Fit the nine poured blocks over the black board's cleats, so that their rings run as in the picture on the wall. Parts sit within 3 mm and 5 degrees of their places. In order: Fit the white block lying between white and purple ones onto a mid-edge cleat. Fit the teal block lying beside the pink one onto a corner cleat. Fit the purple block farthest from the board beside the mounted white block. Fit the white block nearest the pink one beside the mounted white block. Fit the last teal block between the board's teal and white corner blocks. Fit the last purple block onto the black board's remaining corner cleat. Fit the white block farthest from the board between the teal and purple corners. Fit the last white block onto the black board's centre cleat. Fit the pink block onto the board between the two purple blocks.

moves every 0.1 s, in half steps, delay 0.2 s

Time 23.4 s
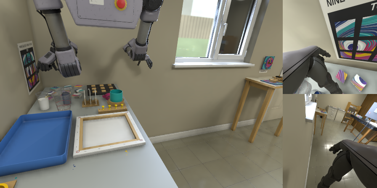C523 R508566592500595530599505486096t515488623i526605624m505606625r484606622l460602603e494530501 L348565485482595524555489583072t515512623i526395625m505457575r489460566l473463560e412543431

R500458500e500456500 L500458500e500456500
R500472500e501464498 L500472500e501464498
hold
hold
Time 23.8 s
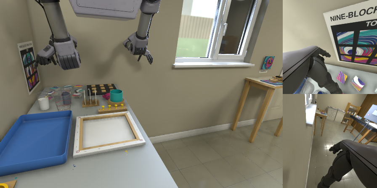C523 R508557592500595530599505486096t515488623i526605624m505606625r484606622l460602603e494521501 L348557485482595524555489583072t515512623i526395625m505457575r489460566l473463560e412534431

L500500500
hold
R500498500
B500500499
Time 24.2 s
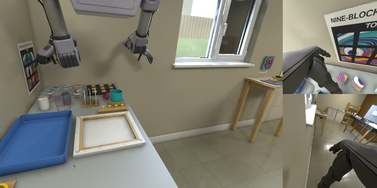C523 R508558592500595530599505486096t515488623i526605624m505606625r484606622l460602603e494521501 L348557485482595524555489583072t515512623i526395625m505457575r489460566l473463560e412534430

B501500495
B502501488
B503501480
B505502472
B506502465
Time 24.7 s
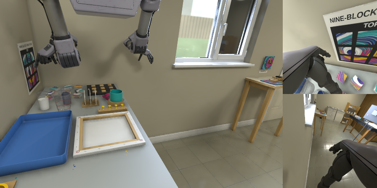C523 R511558591501595530599505484096t515488623i526605624m505606625r484606622l460602603e496521500 L349557488483595525557489582072t515512623i526395625m505457575r489460566l473463560e412534432

B507502459
B508502452
B509502445
B510503440
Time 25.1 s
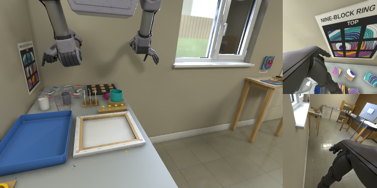C523 R529558586504595530596505472096t515488623i526605624m505606625r484606622l460602603e503521498 L355557504486595526566489574072t515512623i526395625m505457575r489460566l473463560e412534440

B511503435
B512503430
B513503424
B513503421
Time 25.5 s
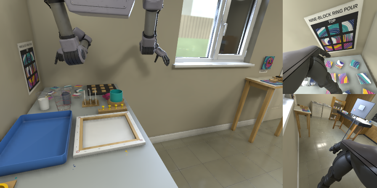C523 R551558576509595529590505457096t515488623i526605624m505606625r484606622l460602603e513521492 L367557522490595528577489563072t515512623i526395625m505457575r489460566l473463560e413534452

B514504418
B515504414
B515504413
B515503411
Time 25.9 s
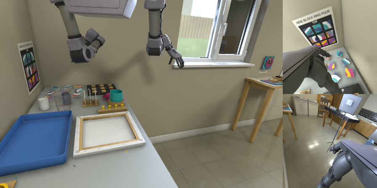C523 R583558553516595525576505435096t515488623i526605624m505606625r484606622l460602603e523521483 L391557548498595530591490541072t515512623i526395625m505457575r489460566l473463560e417534467

B515503410
B515504409
B515504411
B515504413
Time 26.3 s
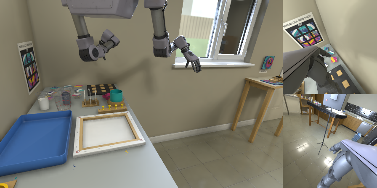C523 R608557522522595521557505418096t515488623i526605624m505606625r484606622l460602603e533521470 L422557566505595529598489517072t515512623i526395625m505457575r489460566l473463560e426534482

B515503413
B514503415
B513503421
B513504424
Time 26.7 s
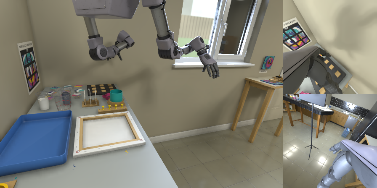C523 R624557488526595515535505407096t515488623i526605624m505606625r484606622l460602603e538521455 L454557576512595527599490492072t515512623i526395625m505457575r489460566l473463560e437534493

B512504428
B511503432
B510502439
B510502444
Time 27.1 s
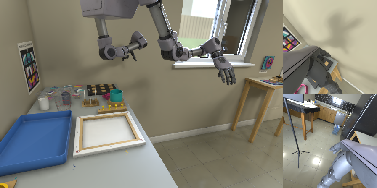C523 R630557460528595510517505402096t515488623i526605624m505606625r484606622l460602603e540521443 L479557579517595525596490474072t515512623i526395625m505457575r489460566l473463560e449534500

B509503449
B507503456
B506502463
B505501470
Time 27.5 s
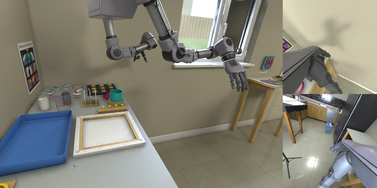C523 R631557436529595505502505400096t515488623i526605624m505606625r484606622l460602603e539521434 L501557577521595522591489459072t515512623i526395625m505457575r489460566l473463560e458534504

B504501478
B503501485
B501501492
hold
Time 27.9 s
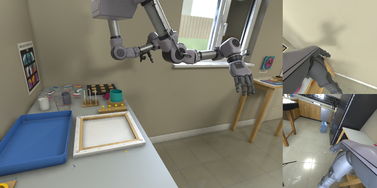C523 R630558423530595502493505400096t515488623i526605624m505606625r484606622l460602603e539521429 L512557574523595520587489452072t515512623i526395625m505457575r489460566l473463560e462534505

hold
hold
hold
hold
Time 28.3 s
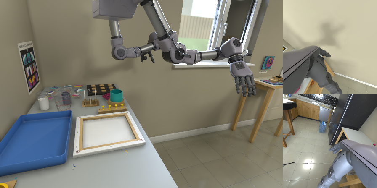C523 R630558422530595502493505400096t515488623i526605624m505606625r484606622l460602603e538521429 L512557574523595520587489451072t515512623i526395625m505457575r489460566l473463560e462534505

L488502493497498501500t500498501i500502501
L475506488496496505500t500495501i499506501
L455510478493496506500t500491501i499509501
L440514472493498506500t500489501i499510500
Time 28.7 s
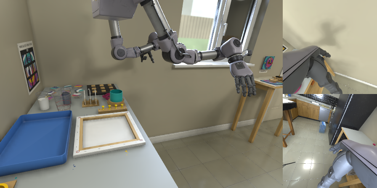C523 R630558422530595502493505400096t515488623i526605624m505606625r484606622l460602603e538521429 L509558572521596518588490453067t515510624i525400626m505457575r489460566l473463560e461534505

L420522463490498503500t500488501i499510500
L408528456489496502500i500504500
L398530452489492500500i500505500
L398530452487490499500t500499498i500504500
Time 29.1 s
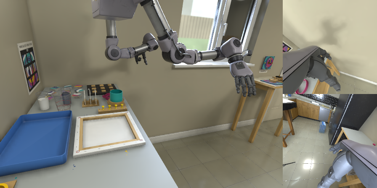C523 R630558422530595502493505400096t515488623i526605624m505606625r484606622l460602603e538521429 L495561566519597513589489455048t515496626i524410626m505457575r489460566l473463560e448534499

L396530453485490499500t500502500i500505500m500500499
L396528453485488501500t500487500i498518499m500500497r500500498l500499498
L398528454483488500500t500499500i500500499m500500499r500501500l500499500
L398528454480488501500t500494500i500504500r500500499l500500499
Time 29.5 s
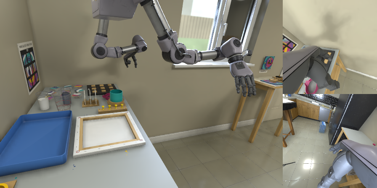C523 R630558422530595502493505400096t515488623i526605624m505606625r484606622l460602603e538521429 L471568555519598504592484464036t515491625i523422626m505457573r489460565l473462559e427530492

L398526454480488503500t500505499i501490500m500500502r500500501l500500501
L400524453477488504500m500500501
L399524450474488507500l500500501
L400524453472488511500
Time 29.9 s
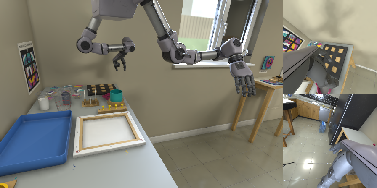C523 R630558422530595502493505400096t515488623i526605624m505606625r484606622l460602603e538521429 L450574545517598491595481475043t515493624i524414625m505457574r489460566l473462559e404521493

L403522452471488514500
L404520450468490516500
L404520450467490519500
L405520452466490521500
